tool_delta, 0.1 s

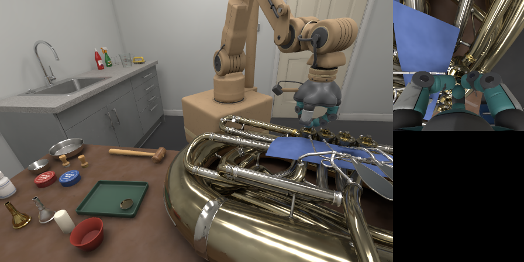R 302 266 484, 0 100 0, 72 0 70, 11, tips 0 -17 110, 14 8 112, -13 8 112. Camera 511, -4 49 87, 100 8 0

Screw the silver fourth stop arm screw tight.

R501500500500500444501t500500499i500500500m500500500
